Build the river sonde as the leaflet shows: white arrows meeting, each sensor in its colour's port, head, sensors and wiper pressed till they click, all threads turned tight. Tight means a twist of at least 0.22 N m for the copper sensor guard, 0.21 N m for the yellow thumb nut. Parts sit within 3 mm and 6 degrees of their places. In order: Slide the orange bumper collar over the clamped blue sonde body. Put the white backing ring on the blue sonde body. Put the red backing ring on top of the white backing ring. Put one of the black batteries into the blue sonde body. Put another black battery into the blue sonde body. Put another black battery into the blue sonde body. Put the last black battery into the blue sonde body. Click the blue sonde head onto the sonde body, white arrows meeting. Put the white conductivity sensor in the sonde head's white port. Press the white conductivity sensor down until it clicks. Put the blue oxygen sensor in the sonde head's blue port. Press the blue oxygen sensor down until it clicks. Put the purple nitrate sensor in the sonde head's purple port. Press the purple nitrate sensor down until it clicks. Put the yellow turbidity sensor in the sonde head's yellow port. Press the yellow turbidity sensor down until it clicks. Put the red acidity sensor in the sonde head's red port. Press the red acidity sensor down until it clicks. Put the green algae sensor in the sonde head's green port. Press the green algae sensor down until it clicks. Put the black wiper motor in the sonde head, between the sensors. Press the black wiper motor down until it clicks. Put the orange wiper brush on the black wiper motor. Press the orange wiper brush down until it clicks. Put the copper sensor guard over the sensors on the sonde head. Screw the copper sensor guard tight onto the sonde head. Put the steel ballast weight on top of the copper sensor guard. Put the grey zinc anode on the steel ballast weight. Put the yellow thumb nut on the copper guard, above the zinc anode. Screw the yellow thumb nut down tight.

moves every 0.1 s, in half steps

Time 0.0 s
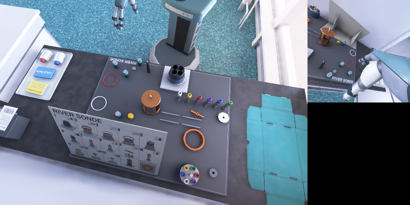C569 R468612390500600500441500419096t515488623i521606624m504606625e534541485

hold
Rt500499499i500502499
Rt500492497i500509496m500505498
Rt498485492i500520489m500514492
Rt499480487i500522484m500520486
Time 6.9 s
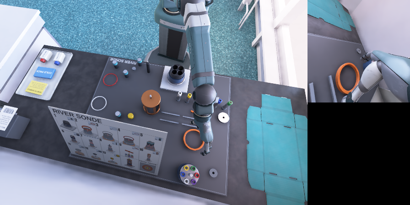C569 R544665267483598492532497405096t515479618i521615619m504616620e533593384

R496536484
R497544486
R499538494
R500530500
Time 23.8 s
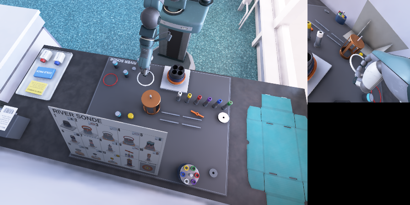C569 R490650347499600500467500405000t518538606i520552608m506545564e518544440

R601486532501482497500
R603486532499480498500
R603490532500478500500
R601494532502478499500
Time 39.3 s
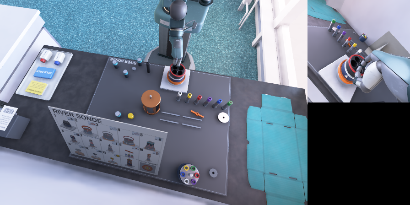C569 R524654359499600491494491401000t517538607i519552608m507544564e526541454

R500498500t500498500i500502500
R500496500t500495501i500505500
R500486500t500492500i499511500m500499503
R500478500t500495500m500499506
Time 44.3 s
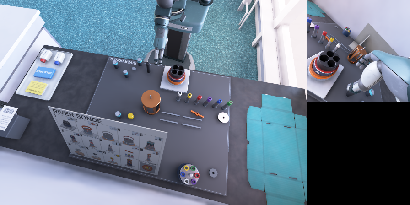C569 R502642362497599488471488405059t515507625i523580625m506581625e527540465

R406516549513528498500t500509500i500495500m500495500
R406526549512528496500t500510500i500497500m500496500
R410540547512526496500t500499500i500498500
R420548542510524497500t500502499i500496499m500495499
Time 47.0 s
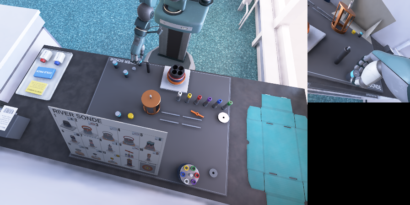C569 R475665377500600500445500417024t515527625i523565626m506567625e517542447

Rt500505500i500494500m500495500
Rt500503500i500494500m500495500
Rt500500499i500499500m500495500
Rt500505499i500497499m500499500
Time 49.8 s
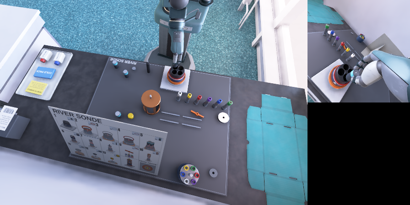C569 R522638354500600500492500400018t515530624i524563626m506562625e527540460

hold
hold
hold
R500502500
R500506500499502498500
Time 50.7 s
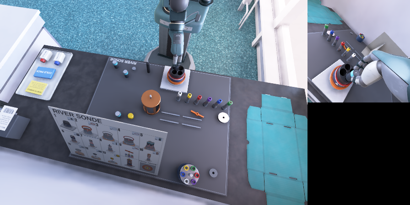C569 R523641354502600498490498401018t515530624i524563626m506562625e526541458

R500510500
R500510500
R500512500
R500512500
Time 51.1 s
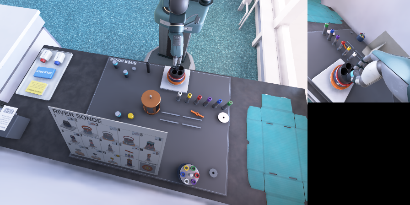C569 R523643354502600498490498401018t515530624i524563626m506562625e526541457

R500510500
R500510500
R500512500
R500512500
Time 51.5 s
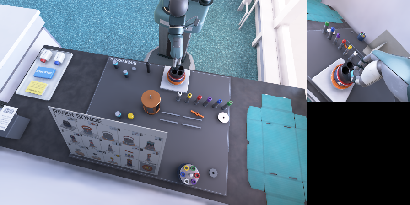C569 R523646354502600498490498401018t515530624i524563626m506562625e526541455

R500510500
R500510500t501516495i498489496m501495498
R500510500
R500508500
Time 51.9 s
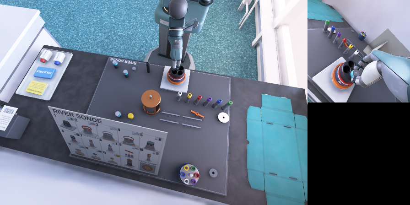C569 R523648354502600498490498401018t515530624i524562626m507562625e526541453

Rt502511497i498492497m500497499
hold
Ri498492498
hold
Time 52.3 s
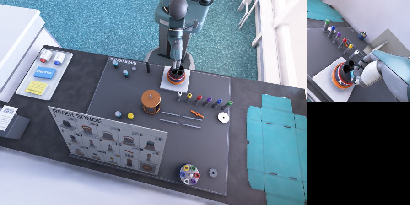C569 R523648354502600498490498401019t515529624i524563626m506563625e526541453

Rt501507499i499495499m500498500
Rt500501500i500499500m500499500
R500498500t500498500i500502500m500502500
Rt500496500i500504500m500504500
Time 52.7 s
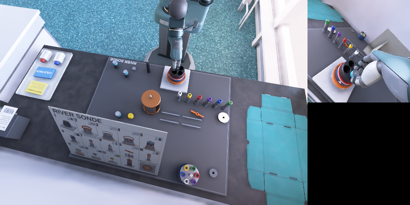C569 R523648354502600498490498401022t514527625i524564626m506564625e526541453

R499488498t500491499i500510499m500510499
R496472496t500490500i500512499m500511500
R485462487500504500500t501493500i500509500
R468458476501510497500t501498500i500504500
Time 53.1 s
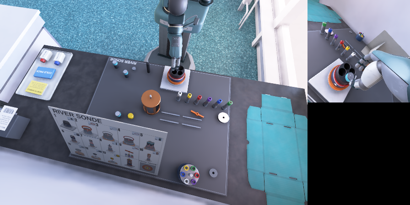C569 R521642352502600498487498401043t515518624i524576625m507575625e526541455

R449456461501514497500
R435456450499518498500
R426458445499518498500
R423458444499518498500
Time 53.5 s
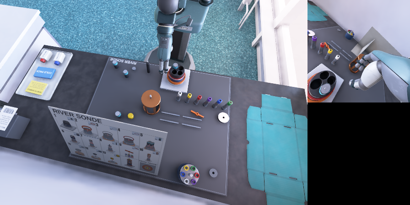C569 R507632341504600498475499403042t515518624i524576625m507575625e524541450

R423460444499518498500
R423462444499518498500
R421462443499516498500
R421464443499516498500
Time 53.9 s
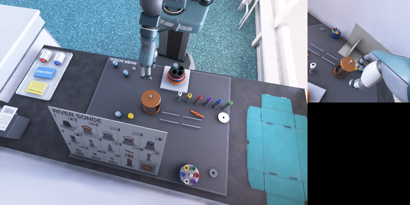C569 R491623328506600497462500407042t515519624i524576625m507575625e520544440

R421468443499516498500
R420470442497514499500
R420472442497514499500
R419474440496514497500
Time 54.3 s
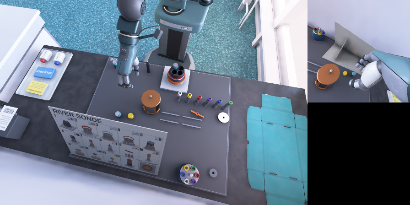C569 R474617315508600496452500412042t515519624i524576625m507575625e513549427

R419478440497514499500
R421480441497512499500
R426482445497512499500
R433486451497510499500
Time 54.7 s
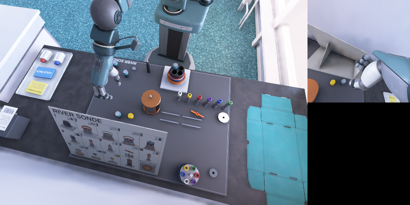C569 R457613302510599494444501417042t515519624i524576625m507575625e504560413

R445498461497508499500
R462516472
R478538482498502501500
R489562492
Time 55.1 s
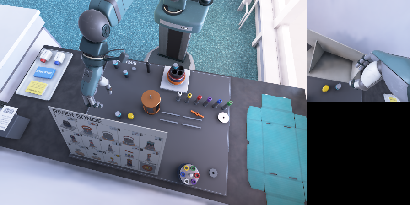C569 R450618297510599493442500419042t515519624i524576625m507575625e498569406

R495580498
R498592501
R500598500
R500600500
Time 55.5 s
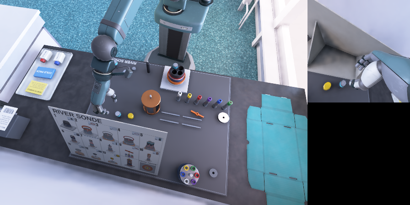C569 R450639297510599493442500419042t515519624i524576625m507575625e498571404

R501594502
R501582502
R500566500
R500552500
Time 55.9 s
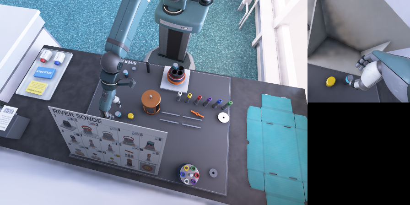C569 R450656297510599493442500419042t515519624i524576625m507575625e496575401

R500534500
hold
hold
hold
hold
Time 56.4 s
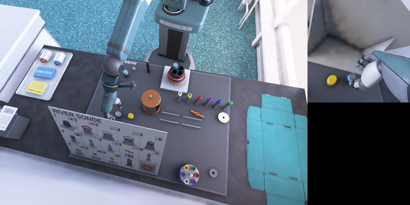C569 R450659297510599493442500419042t515519624i524576625m507575625e496576400

R498516501
R499532503
R499532503
R500522500
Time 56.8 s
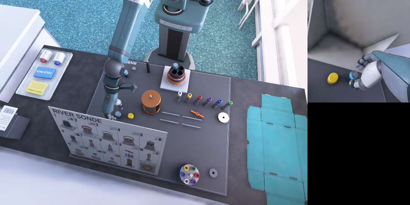C569 R450664297509599493442500419042t515519624i524576625m507575625e495578399

R500512500
hold
hold
hold
Rt500506500i500495500m500495500
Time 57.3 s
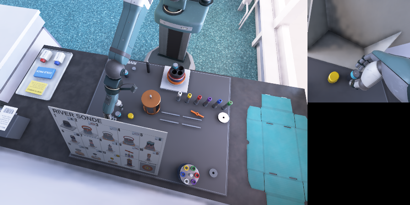C569 R450665297509599493442500419042t515519624i524576625m507575625e495579399

hold
Ri500495500
Rt500504500i500495500m500495500
Rt500504500i500495500
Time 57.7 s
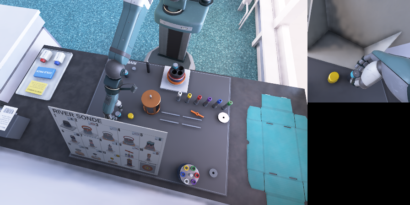C569 R450665297509599493442500419031t515524624i524570625m507570625e495579399

Ri500495500m500495500
Rt500504500i500495500m500495500
Rt500504500i500495500m500495500
Rt500499500i500495500m500495500
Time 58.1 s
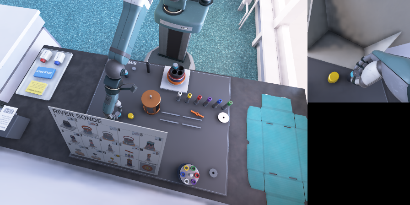C569 R450665297509599493442500419022t515528625i524564626m506564625e495579399

Ri500500499m500498500
Rt500507498i499497499m500498499
Rt501515496i499496498m500497498
Rt501519495i499493498m500495497
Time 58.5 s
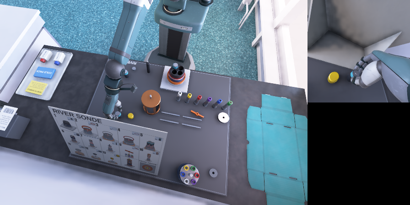C569 R450665297509599493442500419020t515528624i524563625m507563625e495579399

R500500500t501516496i499492498m499494497
hold
Rt501514496
R500490500
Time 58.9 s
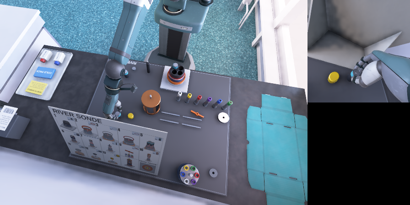C569 R450665297510599493442500419018t515530624i524564625m506563625e495579399

R500472500
R500450500
R500430500
R498414501
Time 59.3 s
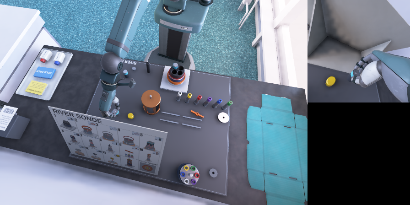C569 R450653297509599493442500419018t515530624i524564625m506563624e496575401

R498406501
R500398500
R500396500
R500398500
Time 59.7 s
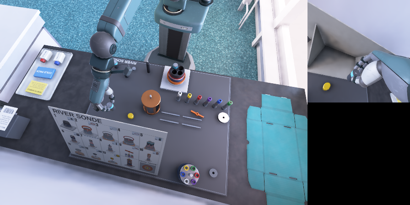C569 R450631297509599493442500419018t515530624i524564625m506563624e498570405

R500404500
R506416504
R513434507
R527456518
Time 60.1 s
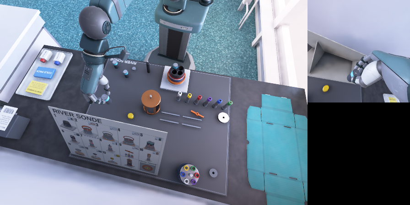C569 R451614298510599493442500419018t515530624i524564625m506563624e499567407

R544480530500496500500
R562494543500494500500
R575500552502492499500
R582504557502490499500
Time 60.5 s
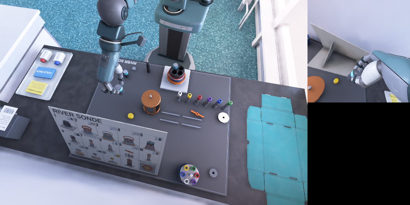C569 R465613308510599493446500416018t515530624i524564625m506563624e507556417

R585508558502490499500i498491497
R586510560502490499500
R587512557502490499500
R586514556500488500500
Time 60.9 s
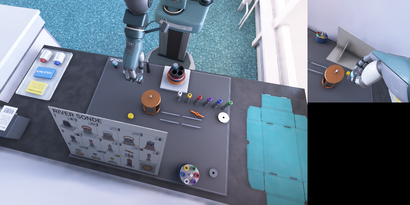C569 R484616321510599494453499412018t515530624i524563625m506563624e516547432

R587518557502488499500
R587520557502488499500
R586524556502486499500
R586526556502486499500
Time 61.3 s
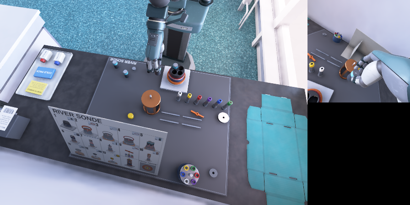C569 R502621334511599495462499407018t515530624i524563625m506563624e523542445

R585526554502484499500
R585528554502484499500
R585530554502484499500
R579530550502484499500
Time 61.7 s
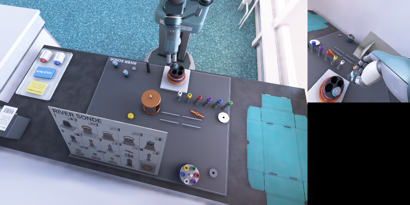C569 R520627346511599497474500403018t515530624i524563625m506563624e526541457

R568528542500484500500
R553528530500488500500
R537528520502492499500
R521522510
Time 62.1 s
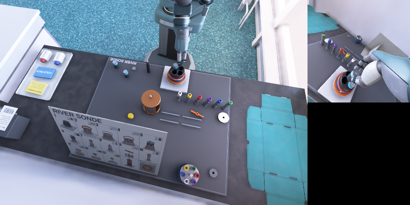C569 R529633353512599498482500402018t515530624i524563625m506563624e527540461

R511510504
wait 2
R500498500500500500500
hold
R500500500
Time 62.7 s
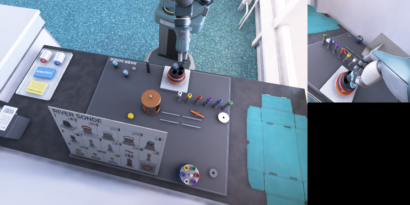C569 R530634353512599498482500402018t515530624i524563625m506563624e527540461

R500506500
R500510500
R500510500
R500510500
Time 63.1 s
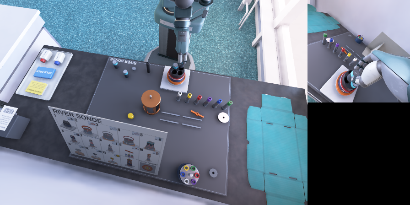C569 R530636353512599498482500402018t515530624i524563625m506563624e527540460

R500512500
R499512498
R499510498
R500510500
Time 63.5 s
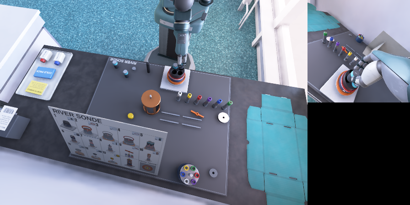C569 R530638353512599498482500402018t515530624i524563625m506563624e527541458

R500510500
R500510500
R500512500
R500512500
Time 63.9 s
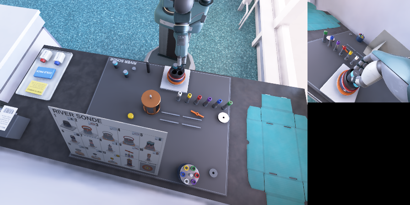C569 R530641352512599498482500402018t515530624i524563625m506563624e527541457

R500510500
R500510500i498490497m501495499
R500510500
R500510500
